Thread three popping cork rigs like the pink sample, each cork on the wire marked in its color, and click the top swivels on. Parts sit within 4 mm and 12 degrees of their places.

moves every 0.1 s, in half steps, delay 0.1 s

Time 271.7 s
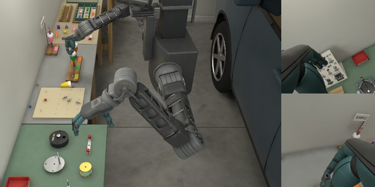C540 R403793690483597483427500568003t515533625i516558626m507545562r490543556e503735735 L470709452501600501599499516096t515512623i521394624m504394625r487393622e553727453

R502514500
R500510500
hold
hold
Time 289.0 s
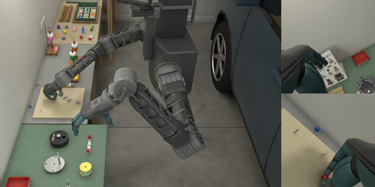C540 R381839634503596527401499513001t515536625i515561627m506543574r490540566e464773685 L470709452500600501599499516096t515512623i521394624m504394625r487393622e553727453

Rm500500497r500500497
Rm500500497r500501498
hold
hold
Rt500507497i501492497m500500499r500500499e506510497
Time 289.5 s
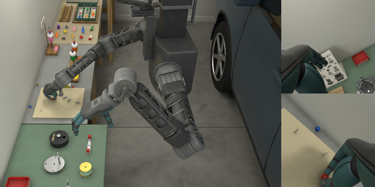C540 R381839634503596527401499513001t515536625i516561626m507544570r490541562e464773685 L470709452500600501599499516096t515512623i521394624m504394625r487393622e553727453

Rt501512496i502487496m500500497r500500497e517528491
Rt501513495i502487495e526540485
Rm500500497r500501497e529544480
Rm500500497r500501497e530544476
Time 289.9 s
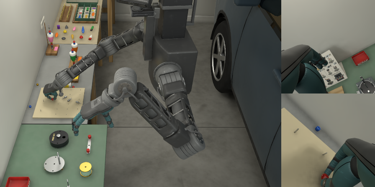C540 R381839634503596527401500513000t515537624i516560625m507544568r490541560e467777683 L470709452500600501599499516096t515512623i521394624m504394625r487393622e553727453

R502502500i502487496m500500497e530542474
Rr500501498e531540470
Rm500501498e530540466
Re532538464
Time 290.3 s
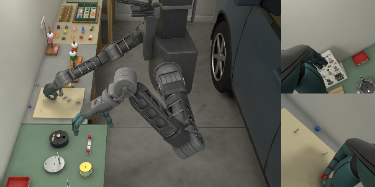C540 R381839634503596527401500513000t515538624i516560626m507544564r490542557e473786678 L470709452500600501599499516096t515512623i521394624m504394625r487393622e553727453

Re528532464
R500496502
R501486506
R503474516494504503500
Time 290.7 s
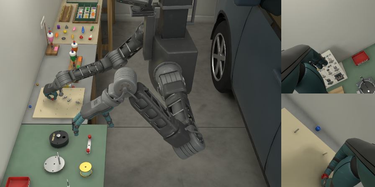C540 R382839634504596527401500513000t515538624i516560626m507545563r490543556e478792672 L470709451500600501599499516096t515512623i521394624m504394625r487393622e553727453

R507466525487508506500t501507498i501490497r500500499
R519464537480512512500t501504499i501494498r500499500
R531464547474514515500m500500502r500499501
R540468552470516516500r500499502
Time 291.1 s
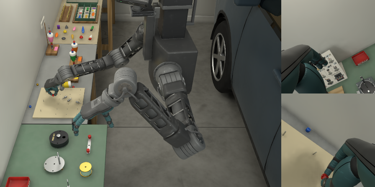C540 R383833638500598519402497518001t515537624i516560626m507545563r490543556e482793678 L470709451500600501599499516096t515512623i521394624m504394625r487393622e553727453

R542474551470518516500m500499502
R544478551470518516500t501506498i501493498
R546480552470516516500r500500501
R546482552471516518500i501494498
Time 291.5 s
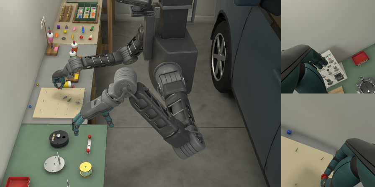C540 R391827648490599498405491531001t515536624i516560625m507544565r490542558e496795691 L470709451500600501599499516096t515512623i521394624m504394625r487393622e553727453

R546484552471518518500t500505499
R546484550470518516500t500506498i501493498
R546484550470518516500i501494499
R544484553470516516500
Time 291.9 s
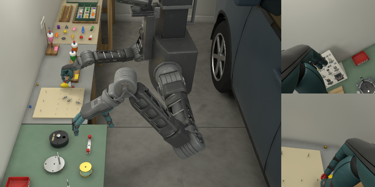C540 R401823658476595479411488544001t515536624i516560625m507544565r490542558e514796700 L470709451500600501599499516096t515512623i521394624m504394625r487393622e553727453

R544484553470516516500t501505499i501494498m500500501
R542484553471518518500
R542484553471518518500
R542486553470518516500t501507498i501494498
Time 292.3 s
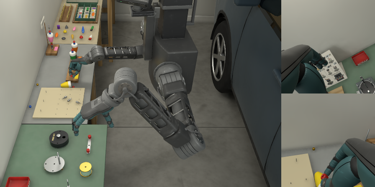C540 R409819669462585463419489557001t515536624i516560625m507544566r490542558e533794703 L470709452500600501599499516096t515512623i521394624m504394625r487393622e553727453

R538482554472518515500t500506498
R535480555471518518500
R532476553471516518500
R528472554471516518500
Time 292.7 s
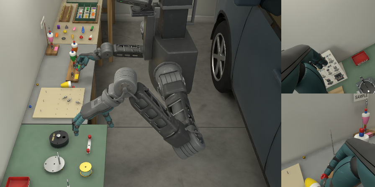C540 R417814679448570452428493569001t515536624i516560625m507544566r490542558e550792700 L470709452500600501599499516096t515512623i521394624m504394625r487393622e553727453

R520466553471518518500
R513464550470518516500
R509460547470516516500
R502458546471516518500e513498494
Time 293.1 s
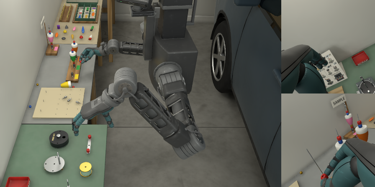C540 R421807690434552446437501578001t515536624i516560625m507544566r490542558e559789698 L470709451500600501599499516096t515512623i521394624m504394625r487393622e553727453

R496458542472516515500e504506489
R487466527476514513500e491516483
R480476512482512512500e484522479
R482488501489508508500e482522479
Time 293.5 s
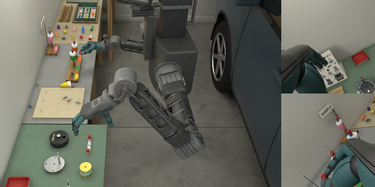C540 R420798698424534445445511583001t515536624i516560625m507544566r490542558e560790696 L470709452501600501599499516096t515512623i521394624m504394625r487393622e553727453

R487494494492504503500e485518483
R493500495
hold
hold
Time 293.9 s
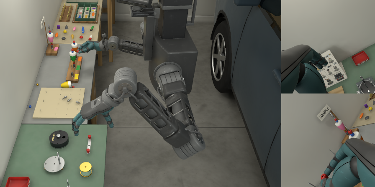C540 R416796698420527446448515584001t515536624i516560625m507544566r490542558e557794692 L470709451501600501599499516096t515512623i521394624m504394625r487393622e553727453

R500500500
R493496497500500502500
R486492492501500504500
R479488486501500506500
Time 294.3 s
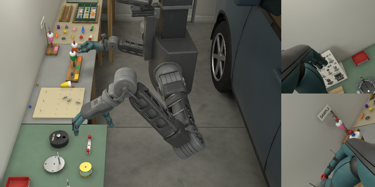C540 R416795698420527446448514584001t515536624i516560625m507544566r490542558e557794692 L470709452501600501599499516096t515512623i521394624m504394625r487393622e553727453

R472486481501500506500
R468488480501500508500
R467494478501500508500
R467502478501500508500
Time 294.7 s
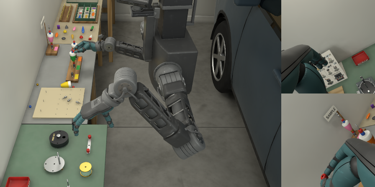C540 R410793694419523446447510584001t515536624i516560625m507544566r490542558e551798689 L470709452500600501599499516096t515512623i521394624m504394625r487393622e553727453

R470508479499500508500
R479512488
R491510494500500502500
R500510500
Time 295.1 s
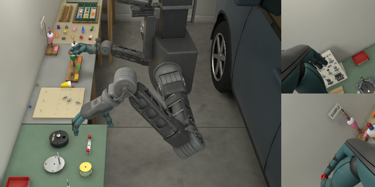C540 R405794690418520446447508584001t515536624i516560625m507544566r490542558e546801685 L470709451501600501599499516096t515512623i521394624m504394625r487393622e553727453

R500510500t501506499i500495499
R500510500
R500506500
R500504500
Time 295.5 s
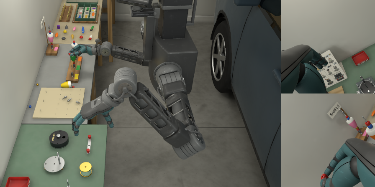C540 R405796690418520446447508584001t516536625i516560626m507544566r490542558e546802684 L470709452501600501599499516096t515512623i521394624m504394625r487393622e553727453

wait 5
R498500498
hold
hold
R498494500t501507497i501492497m500500499
R498488500t501509497i502490497m500501498r500501499
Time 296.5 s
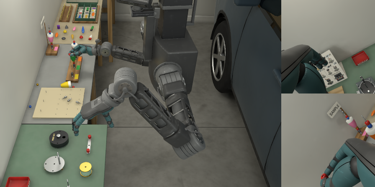C540 R405796690418520446447508584000t516537625i515560626m507544566r490542558e546802684 L470709452501600501599499516096t515512623i521394624m504394625r487393622e553727453

R500488500t501510497i502490497r500501498
R502496500t501506498i501494498
R504504501i500495498r500499500
R502508502m500499501
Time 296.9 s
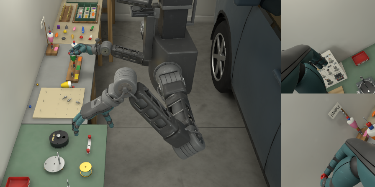C540 R405795690418520446447508584000t516537624i516559626m507545564r490543557e546802684 L470709452500600501599499516096t515512623i521394624m504394625r487393622e553727453

R500508500r500500501
R500506498t500505499r500500501
hold
hold
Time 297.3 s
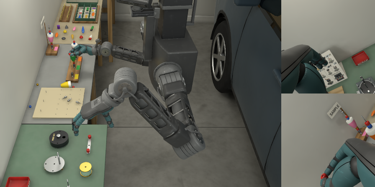C540 R405796690418520446447508584000t516537624i516560625m507544565r490542558e546801684 L470709452500600501599499516096t515512623i521394624m504394625r487393622e553727453

hold
R500504500
R500506500
R500508500
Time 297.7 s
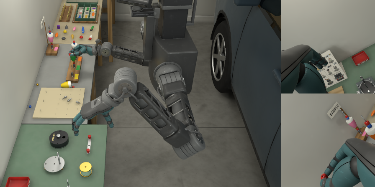C540 R405797690418520446447508584001t516536624i516560625m507544565r490542558e547801684 L470709452501600501599499516096t515512623i521394624m504394625r487393622e553727453

R500508500
hold
hold
hold
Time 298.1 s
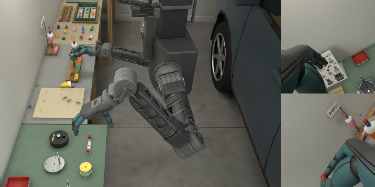C540 R405798690418520446447508584001t516536624i516560625m507544565r490542558e547801684 L470709452501600501599499516096t515512623i521394624m504394625r487393622e553727453

R500514500
R500532500
R500564500
R500590500
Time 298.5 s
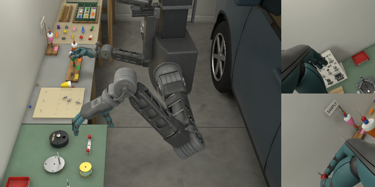C540 R405802690418520446447508584001t516536624i516560625m507544565r490542558e547801684 L470709452501600501599499516096t515512623i521394624m504394625r487393622e553727453

R502604502
R502602500t500507497i501493498
R500584500t500509497i501492498r500500499
R500560500t500509497i501491498m500501499r500501499
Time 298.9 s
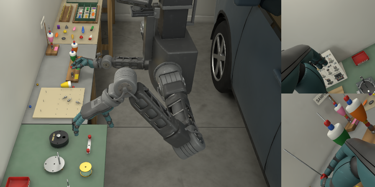C540 R405823690418520446447508584000t516537624i516559625m507544565r490542558e547801684 L470709452501600501599499516096t515512623i521394624m504394625r487393622e553727453

R500536500t501510497i502490497m500501498r500501498
R500522500t500505498i501493498
R500510500t500504499i501495498m499500500r500499500
Rm499499501r500499501
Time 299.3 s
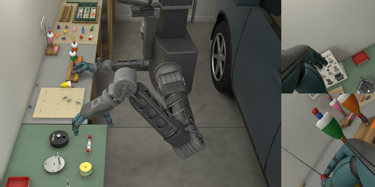C540 R405830690418520446447508584000t515537624i516559625m507545564r490543556e545802685 L470709452501600501599499516096t515512623i521394624m504394625r487393622e553727453

R500502500500500500500m500499502r500500502
Ri500496499
hold
Rt500504499i500497500
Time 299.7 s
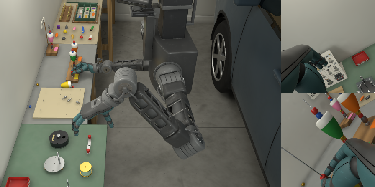C540 R405830690418519446446508584000t515537624i516559625m507544565r490542558e545802685 L470709452500600501599499516096t515512623i521394624m504394625r487393622e553727453

Rt500501500i500499500
Rt500499500i500501500
Rt500497500i500503499
Rt500495500i500505500
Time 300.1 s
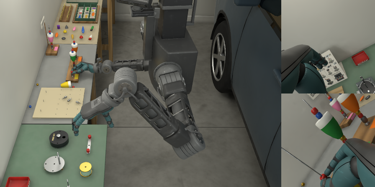C540 R405831690418520446447508584001t515536624i516560626m507544566r490543558e545802685 L470709452501600501599499516096t515512623i521394624m504394625r487393622e553727453

Rt500493500i500506500m500499503r500499503
Ri500503500m500498504r500499505
Rm500498504r500499505
Ri499500500m500499503r500499504
